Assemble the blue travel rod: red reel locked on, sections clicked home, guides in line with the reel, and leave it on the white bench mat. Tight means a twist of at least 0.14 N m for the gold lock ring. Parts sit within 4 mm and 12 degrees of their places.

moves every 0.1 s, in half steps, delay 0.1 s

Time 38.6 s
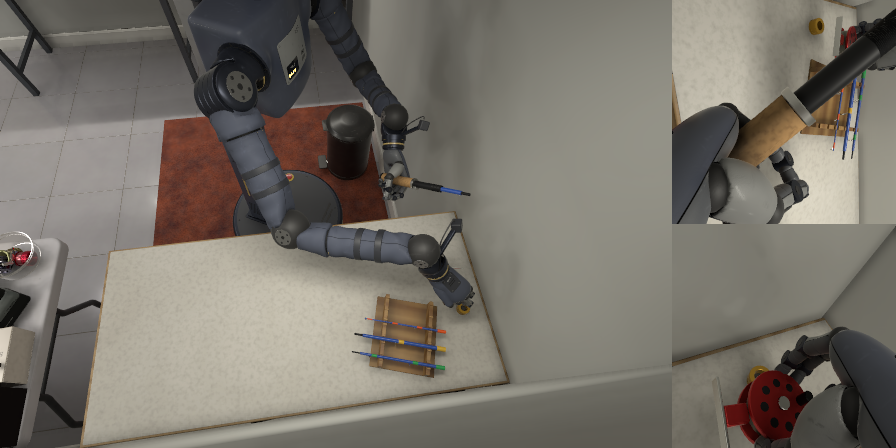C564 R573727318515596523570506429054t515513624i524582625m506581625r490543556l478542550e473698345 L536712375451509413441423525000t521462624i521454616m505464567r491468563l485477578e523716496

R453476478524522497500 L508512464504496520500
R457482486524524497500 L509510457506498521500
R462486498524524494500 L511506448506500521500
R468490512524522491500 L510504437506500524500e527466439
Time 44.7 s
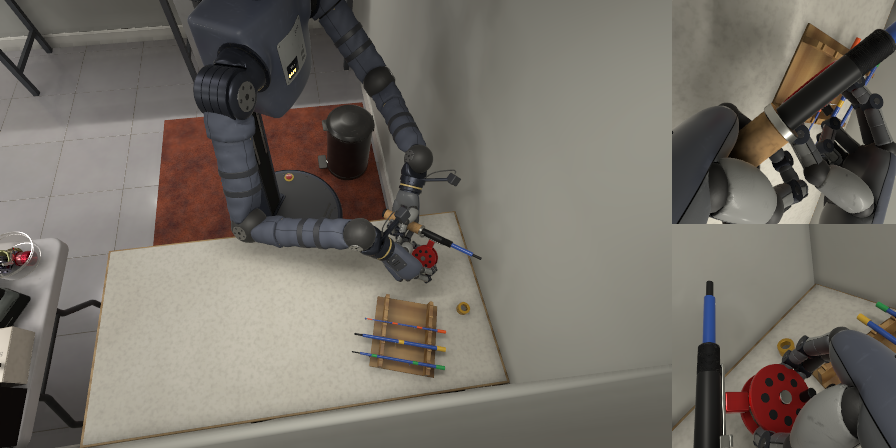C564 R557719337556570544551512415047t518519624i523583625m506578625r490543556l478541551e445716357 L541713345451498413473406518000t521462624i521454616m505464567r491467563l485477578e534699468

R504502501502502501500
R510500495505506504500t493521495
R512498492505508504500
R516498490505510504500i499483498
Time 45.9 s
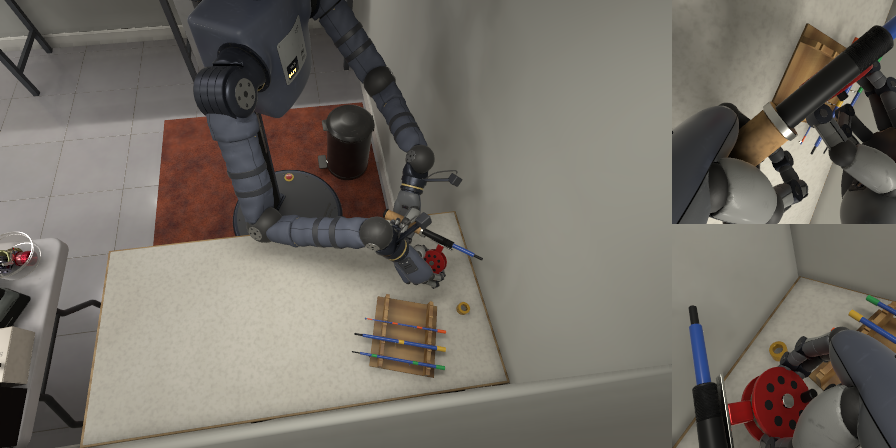C564 R563718333556571543540522411047t512517623i524579625m507578625r490543556l478541551e456714356 L541713344450497413473406518000t521462624i521454616m505464567r491467564l485477578e534698467

Lt499487494
Rt505524495m499489498 Lt493528501
Lt492532500
Lt494525500
Lt498511499
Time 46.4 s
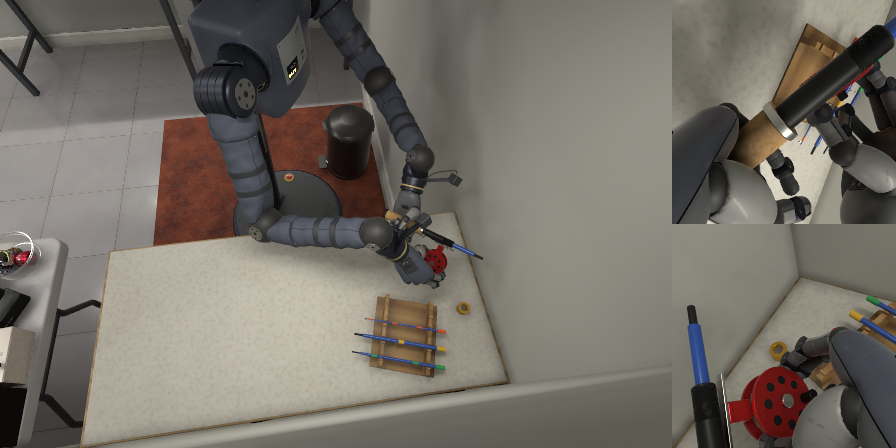C564 R563718333556571543540522411047t513517624i524579625m507578625r490543556l478541551e456714356 L541713344451497413473406518009t514487625i520464612m505464567r491467564l485477578e534698467

hold
hold
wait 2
Rt505524495
hold
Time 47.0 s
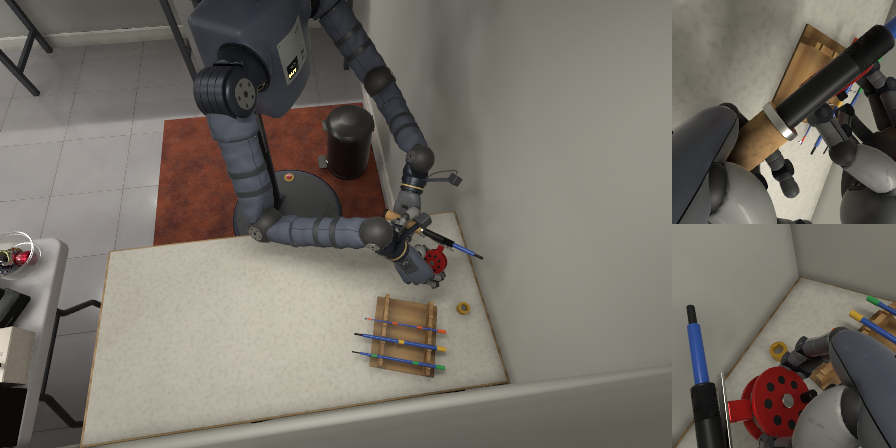C564 R563718333556571543540522411047t513517624i524579625m507578625r490543556l478541551e456714356 L541713344451498413473406518014t514493624i520464611m505464567r491467564l485477578e534698467

hold
Li500502495m500496497r499496496l499495501
Li499504494
Li499504494m500495497r499497495
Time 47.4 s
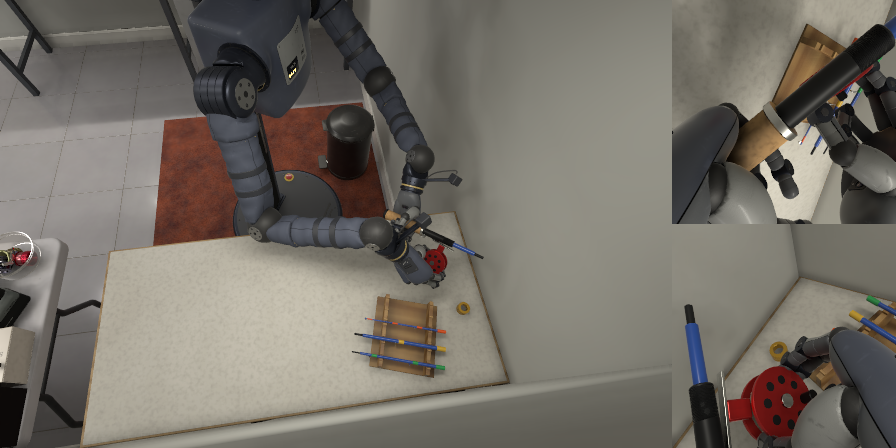C564 R563718333556571543540522411047t514517624i524579625m507577625r490543556l478541551e456714356 L541713344451498413473406518014t514493624i519466607m505462567r491466564l483474578e534698467

Li499503494r499497494l501498500
Li500502494m500496496r499498492l501498500
Li500501495m500497495r500498492l501497500
Li500501495m500497494r500498491l501497500
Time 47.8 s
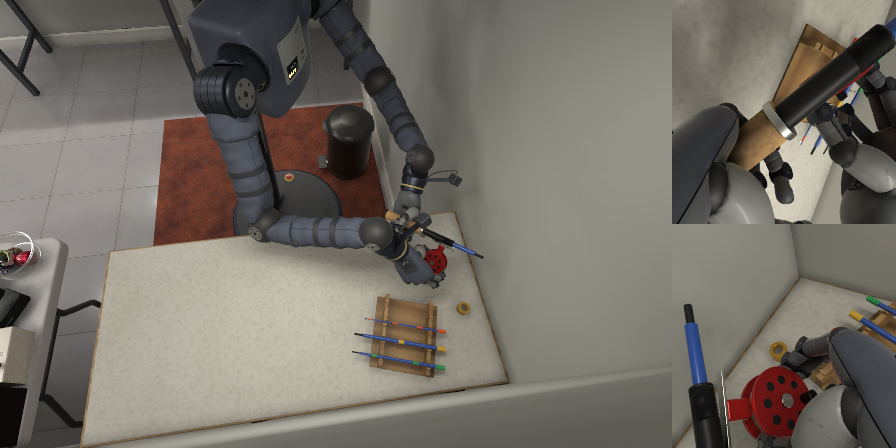C564 R563718333556571543540522411047t514517624i524579625m507577625r490543556l478541551e456714356 L541713344451498413473406518012t514493624i519470599m505462566r490466562l482471578e534698467

hold
hold
hold
hold
Lt493499500i501499496m500496498r500495498
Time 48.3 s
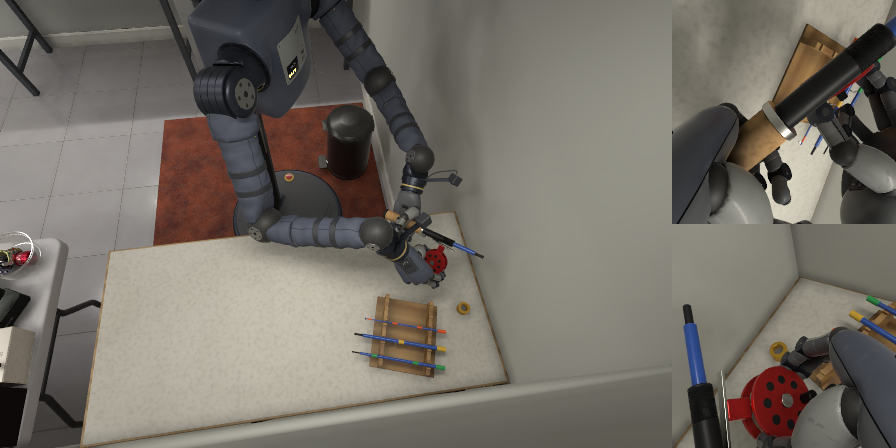C564 R563718333556571543540522411047t514517624i524579625m507577625r490543556l478541551e456714356 L541713344451498413473406518012t514493624i519470596m505462566r491467561l481470578e534698467

Li500500494m500495497r500495499
Li500500494m500495497
Li500500494m500496496r499496496
Li500500494m500497494r499497494
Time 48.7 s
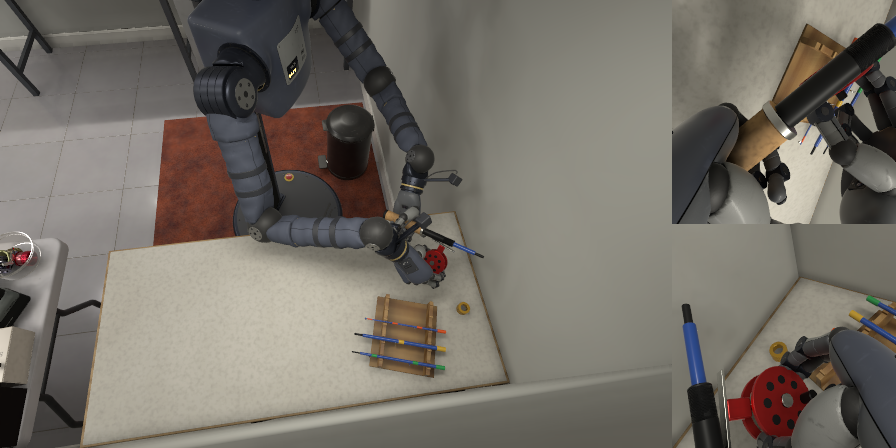C564 R563718333556571543540522411047t514517624i524579625m507577625r490543556l478541551e456714356 L541713344451498413472406518012t507492624i519470587m505461567r490464564l481470578e534698468

Li500500494m500498493r499498492l501498500
Rt505525495 Li500499494m500498491r499499490
hold
hold
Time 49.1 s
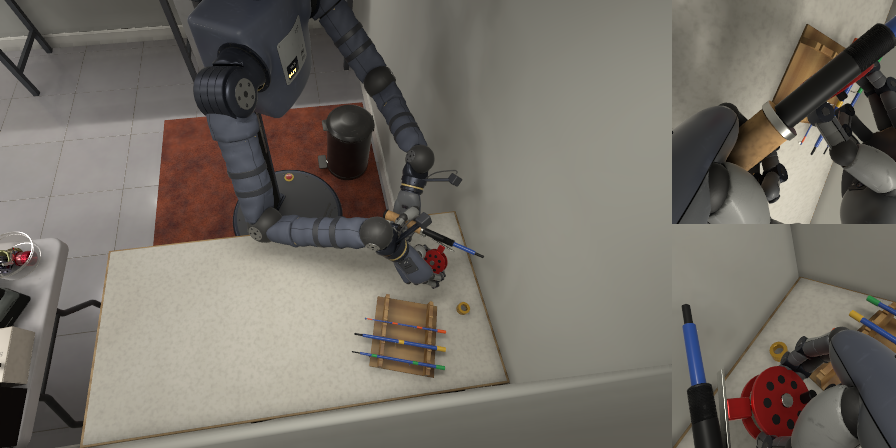C564 R563718333556571543540522411047t516517624i523579625m507577625r490543556l478541551e456714356 L541713344451498413473406518011t507492624i519469580m505463565r490466561l481468578e534698468

Lt495498499i500498496m500496499r500495498
Li500498495m500494500
Lt496499499i500498495m500494500r501495499
Li501498495r501496496
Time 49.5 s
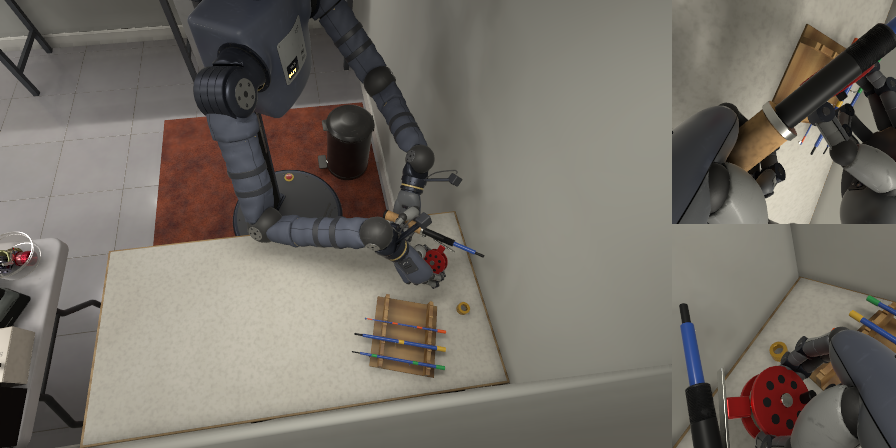C564 R563718333556571543540522411047t516517624i523580625m507577625r490543556l478541551e456714356 L541713344451498413472406518012t502491623i519467575m505460568r491464564l481468579e534698468

Li501498496m500496496r500497494
R499500502 Li501497495m500498493r499499491l501498500
Li500497496m500499491r499499490
Rt502524495
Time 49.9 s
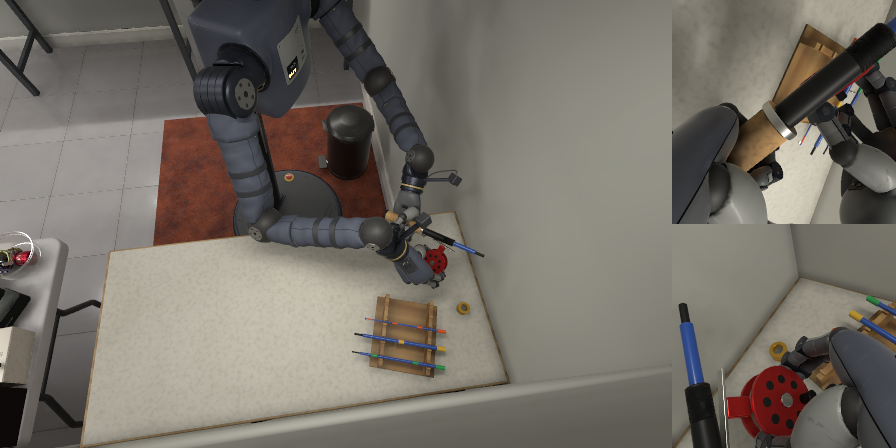C564 R563718333556571543540522411047t516517624i523580625m507577625r490543556l478541551e456714357 L541713344451498413472406518013t502491623i520463568m505462566r491466562l480467578e534698468

hold
Lt495499499i501496497m500496498r499496497
Lm500495499
Li501497496m500494499r499495498
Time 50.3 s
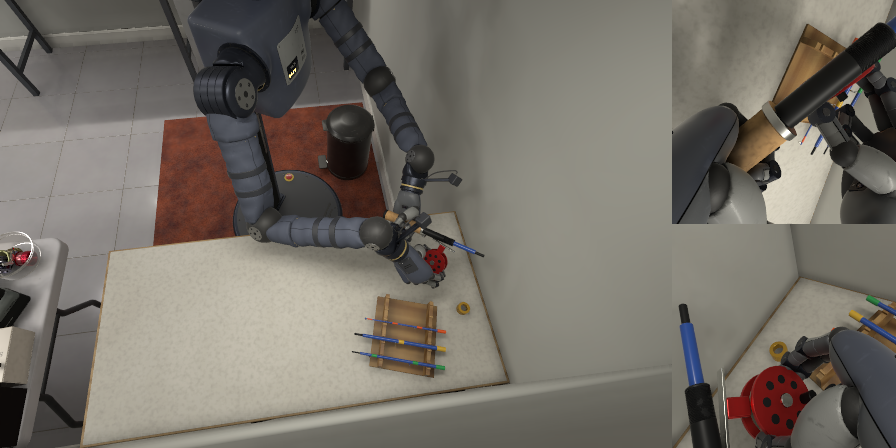C564 R563718333556571543540522411047t515517624i523580625m507577625r490543556l478541551e456714357 L541713344451498413473406518014t498490622i521461567m505461567r490465563l480466579e534698468

Lt500497499i500497495r500496496l503502492
Lt504482500m500497495r500497494l503504489
Lt507468500i499498494m500498493r500498492l503504489
Lt509462495i499498493m500499491r500499490l502502489
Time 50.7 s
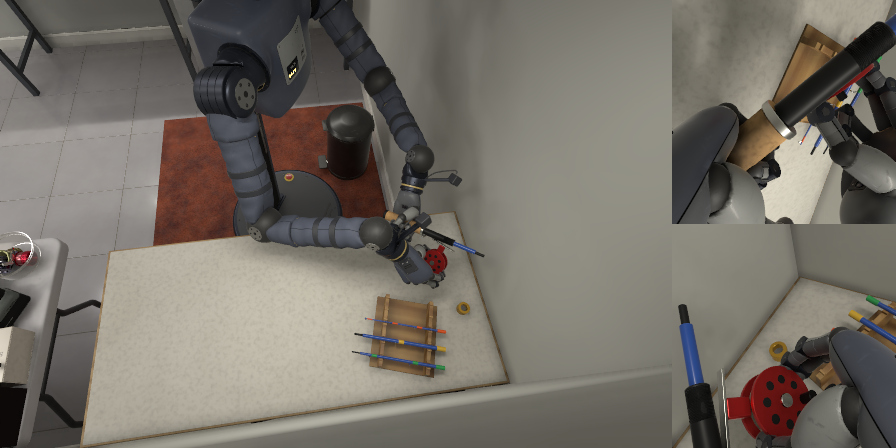C564 R563718333556571543540522411047t515517624i523580625m507577625r490543556l478541551e456714357 L541713344451498413473406518000t501473623i520460566m505461566r491465563l481470569e534698468

Lt511461488i500498493m500498491r500499490l501502489
Lt510470486m500498492r500498490l501501489
Lt509475486i501497496r499498492l501499492
Lt508477486m499497493r499497494l501498495
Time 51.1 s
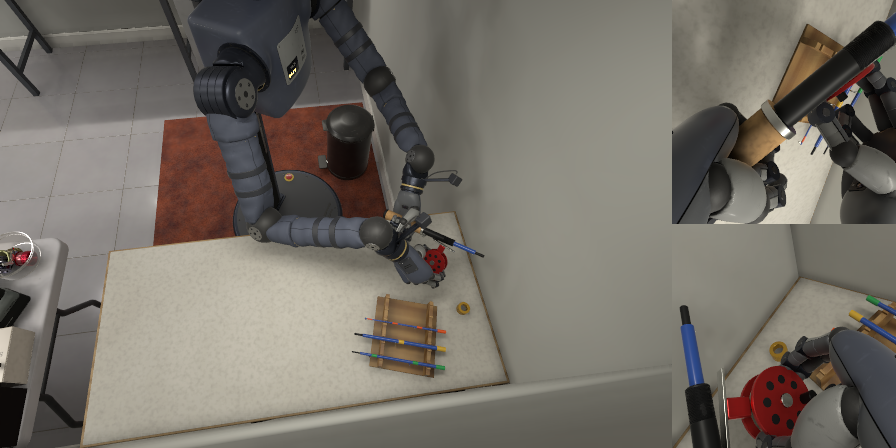C564 R563718333556571543540522411047t515517624i523580625m507577625r490543556l478541551e456714357 L541713344451498413473406518000t509446616i520461565m506462565r491467560l481471557e534698468

Lt508478486i501496498m498497493r498496497
Li501495499m498497494r498495499
hold
hold
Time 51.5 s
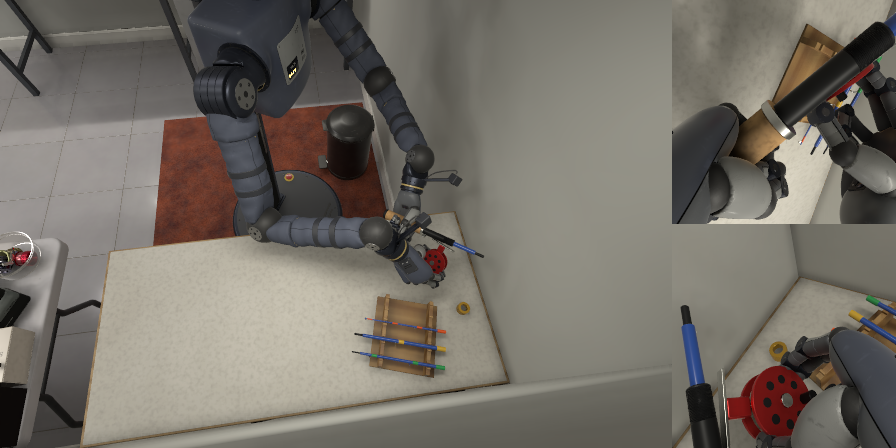C564 R563718333556571543540522411047t515517624i523580625m507577625r490543556l478541551e456714356 L541713344451498413473406518000t513441612i521460566m505462565r490466562l481470557e534698468

R497502503500492506500
R495504503501486511500
R494506500501484514500
R494506500500484516500
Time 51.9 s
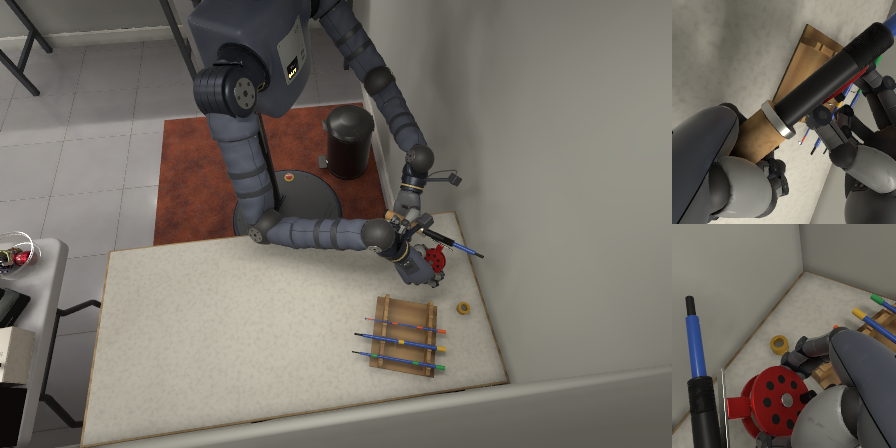C564 R562719334545575548546526415047t515517624i523580625m507577625r490543556l478541551e457712353 L541713344451498413473406518000t514440612i521460566m505462565r490465563l481470557e534698468

R495504503498484514500
R495504503499484513500
R498502506501490508500
R498498506t501524495
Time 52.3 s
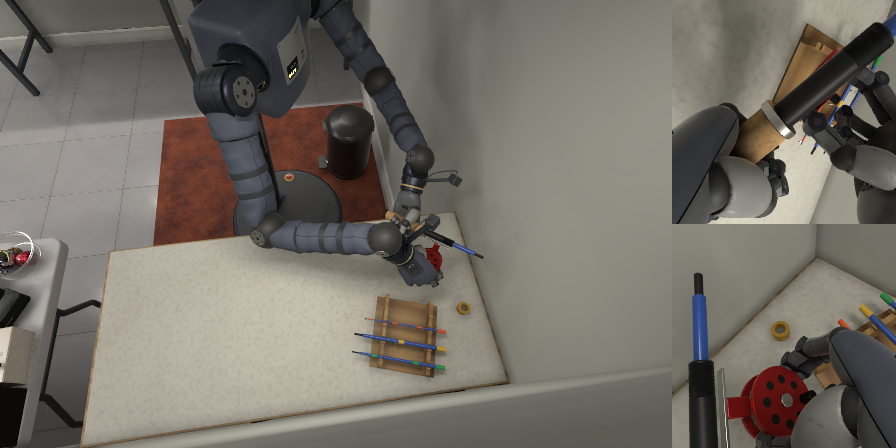C564 R561720335535579551551530420047t515517624i523580625m507577625r490543556l478541551e459708350 L541713344451497413473406518000t514440612i521460566m505462565r490465563l481470557e534698467

R496498507
R495500506
R496502505
R497504503
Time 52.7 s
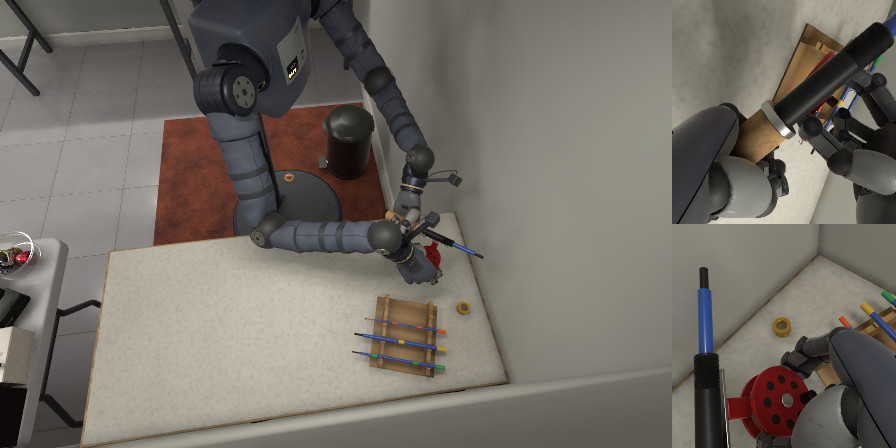C564 R560719336535579551551530419047t515517624i523580625m507577625r490543556l478541551e459709350 L541713344451497413473406518000t514440612i521460566m505462565r490465563l481470557e534698467

R497504503
R499504504
R500506506
R503506505
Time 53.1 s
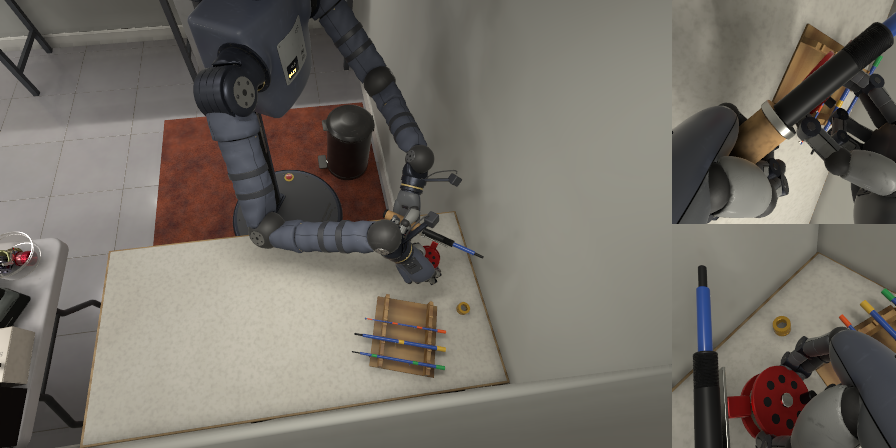C564 R560720336535579551551530419047t516517624i523580625m507577625r490543556l478541551e459709350 L541713344451497413473405518000t514440612i521460566m505462565r490465563l481470557e534698468

R503506505
R502506504
R502506504498500499500
R502504504
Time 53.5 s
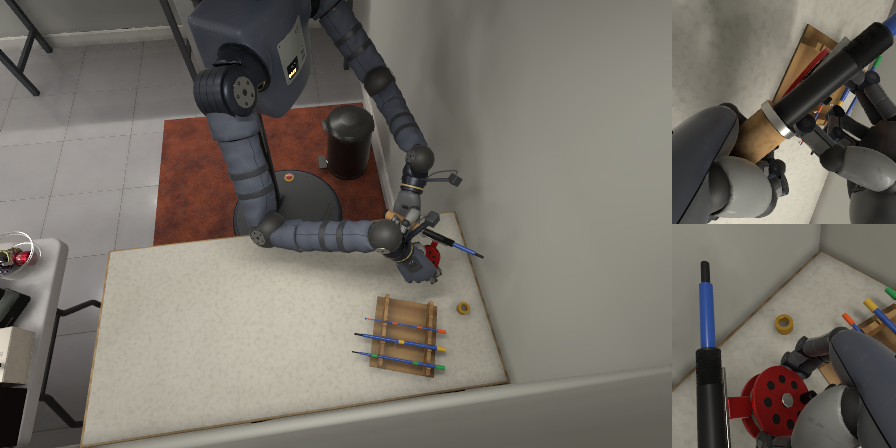C564 R561721337535579551551530419047t515517624i523580625m507578625r490543556l478541551e459709351 L542713344451497413473405518000t514440612i521460566m505461565r490465563l481470557e534698468

R500504503497502497500
R499504502497504495500
R496502502495506493500
R494500500497508492500
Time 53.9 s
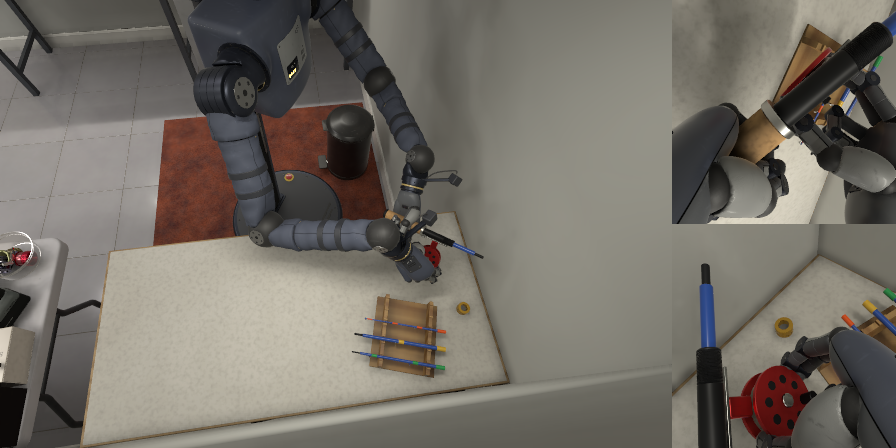C564 R560721337539578549550526418047t515517624i523580625m507578625r490543556l478541551e457711352 L542713345451497413473405518000t514440612i521460566m505461565r490465563l481470557e534698468

R490498499495510490500
R490496499495510490500e477506501
R491496498494506492500e480504501 L500502500501500498500
R494496498494502492500e485504502
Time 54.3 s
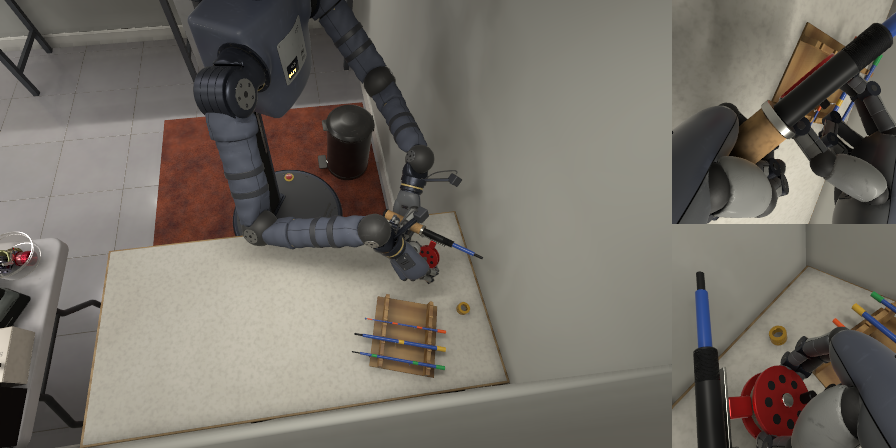C564 R559720336548577543547519414047t515517624i523580625m507578625r490543556l478541551e452713354 L541713344451498413473405518000t514440612i521460566m505461565r490465563l481470557e534698467

R496498499
hold
R499500502498500499500
hold
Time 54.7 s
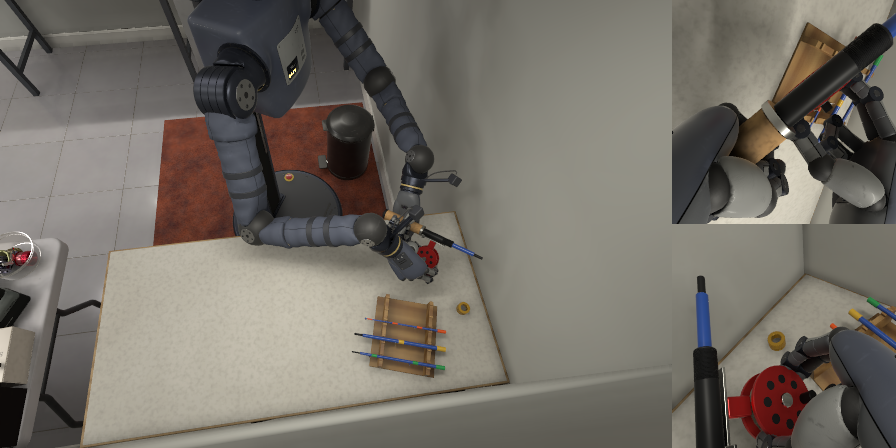C564 R559720336549577542547517413047t515517624i523580625m507578625r490543556l478541551e451713354 L541713344451498413473405518000t514440612i521460566m505461565r490465563l481470557e534698467

hold
R495502503498496499500
R489504506497494497500t500524495i499485498
R486504509497494495500
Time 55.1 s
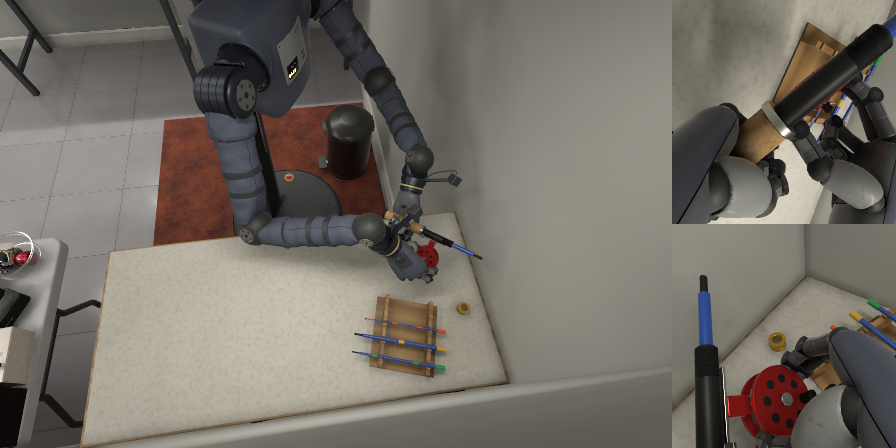C564 R558720337549577542549516414047t516519624i524581625m507578625r490543556l478541551e449713354 L541713344450498413473405518000t514440612i521460566m504461565r490465562l480470557e534698467

R485504511497494495500
R485506511495492496500t497520495m500487497
R487506512495492496500 L508500499
R487506512495494496500t495518496i498482498m500485497
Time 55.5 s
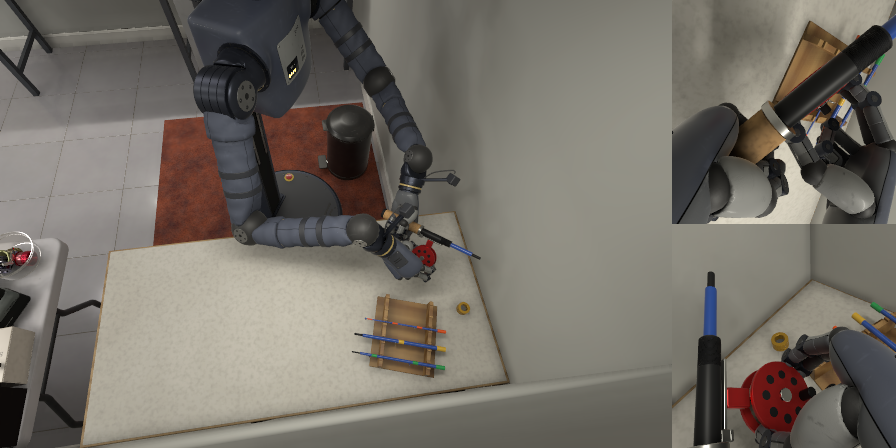C564 R556720338550576542552512416046t518522623i524585625m507581625r490543556l478541551e446714354 L540713345451498413473405517000t514440612i521460566m504462565r490466562l480470557e534698468

R487504512495494496500t499519495
R488504514497494497500
R490504515
R491504513498496499500
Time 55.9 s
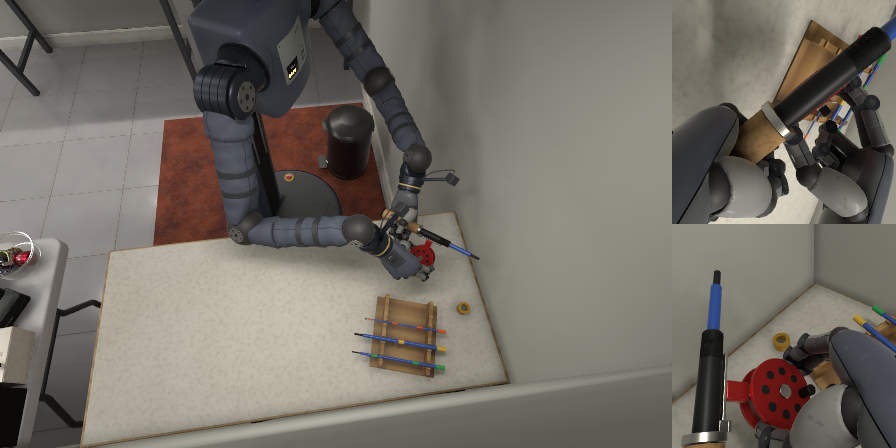C564 R555720338550576541554509417046t520525623i524589625m507582625r490543556l478541551e443714355 L540713345451498413473405517000t514440612i521460566m504462565r489466562l480470557e534699468

R494502510
R500500506502500501500
R506500502505506504500
R511498499506508505500
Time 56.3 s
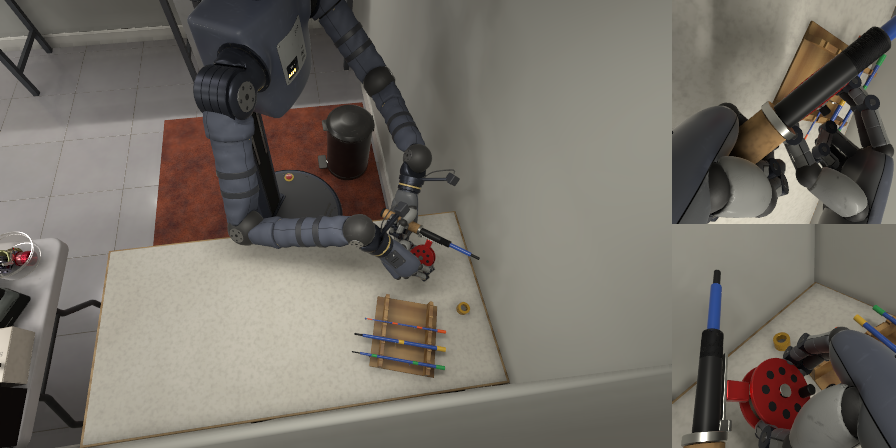C564 R556720338550576541553511416046t519524623i524588625m507582625r490543556l478541551e445714355 L540713345451498413473405517000t514440612i521460566m504462565r489466562l480470557e534698468

R512498495506510505500
R512496492506510505500t501519496i499481499m499485497
R514496491506510505500t503520496i499484499m499487497
R514498491506508505500
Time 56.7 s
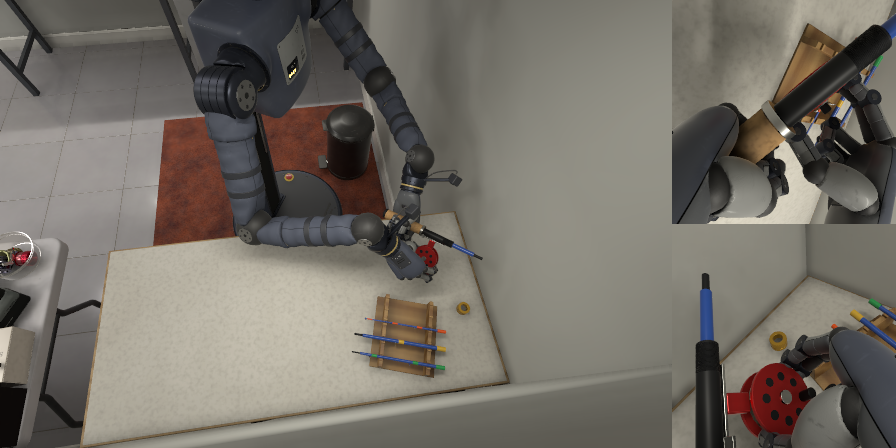C564 R559720337549576542547517413046t513519623i525581625m507578625r490543556l478541551e451713355 L542713344451498413473405518000t514440612i521459567m504461565r490465563l480470557e534698467

R511498491505506504500t508523495i498489499m499489497
hold
Rt511525495
hold
